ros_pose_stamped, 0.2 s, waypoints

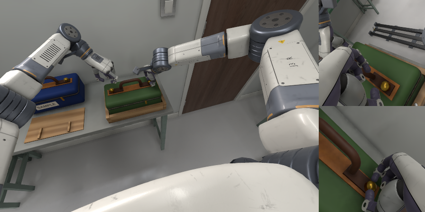R 628 -129 143, -1 0 -100, 98 18 -1, 8, tips 18 30 107, 18 62 108, 7 44 64, -10 41 57, -22 41 52. L 627 72 201, 0 -1 -100, 51 86 -1, 20, tips 17 -22 106, 17 -71 108, 6 -44 74, -10 -40 66, -22 -39 59. Base. Camera 120 -22 634, 56 -18 -81, -30 -95 0
right_pose: {position: {x: 0.6284, y: -0.1293, z: 0.1430}, orientation: {x: -0.640, y: -0.769, z: 0.004, w: 0.002}}
right_gripper: {position: 0.0077}
right_thumb: {thumb_x: 0.0178, thumb_y: 0.0302, thumb_z: 0.1068}
right_index: {index_x: 0.0183, index_y: 0.0618, index_z: 0.1081}
right_middle: {middle_x: 0.0066, middle_y: 0.0439, middle_z: 0.0636}
right_ring: {ring_x: -0.0100, ring_y: 0.0409, ring_z: 0.0573}
right_little: {little_x: -0.0218, little_y: 0.0407, little_z: 0.0520}
left_pose: {position: {x: 0.6271, y: 0.0725, z: 0.2010}, orientation: {x: -0.263, y: -0.965, z: 0.003, w: 0.001}}
left_gripper: {position: 0.0199}
left_thumb: {thumb_x: 0.0172, thumb_y: -0.0224, thumb_z: 0.1061}
left_index: {index_x: 0.0171, index_y: -0.0708, index_z: 0.1077}
left_middle: {middle_x: 0.0062, middle_y: -0.0437, middle_z: 0.0742}
left_ring: {ring_x: -0.0099, ring_y: -0.0403, ring_z: 0.0657}
left_little: {little_x: -0.0216, little_y: -0.0392, little_z: 0.0592}
base: {forward: 0.0000, left: 0.0000, turn_left: 0.000}

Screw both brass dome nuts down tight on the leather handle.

right_pose: {position: {x: 0.6275, y: -0.1290, z: 0.1420}, orientation: {x: -0.698, y: -0.716, z: 0.003, w: 0.002}}
right_gripper: {position: 0.0000}
right_thumb: {thumb_x: 0.0196, thumb_y: 0.0457, thumb_z: 0.0986}
right_index: {index_x: 0.0212, index_y: 0.0457, index_z: 0.0988}
right_middle: {middle_x: 0.0066, middle_y: 0.0449, middle_z: 0.0626}
right_ring: {ring_x: -0.0100, ring_y: 0.0419, ring_z: 0.0563}
right_little: {little_x: -0.0218, little_y: 0.0417, little_z: 0.0510}
left_pose: {position: {x: 0.6272, y: 0.0725, z: 0.2010}, orientation: {x: -0.263, y: -0.965, z: 0.003, w: 0.001}}
left_gripper: {position: 0.0202}
left_thumb: {thumb_x: 0.0173, thumb_y: -0.0221, thumb_z: 0.1061}
left_index: {index_x: 0.0171, index_y: -0.0710, index_z: 0.1078}
left_middle: {middle_x: 0.0062, middle_y: -0.0436, middle_z: 0.0746}
left_ring: {ring_x: -0.0098, ring_y: -0.0400, ring_z: 0.0661}
left_little: {little_x: -0.0211, little_y: -0.0384, little_z: 0.0594}
base: {forward: 0.0000, left: -0.0001, turn_left: 0.000}
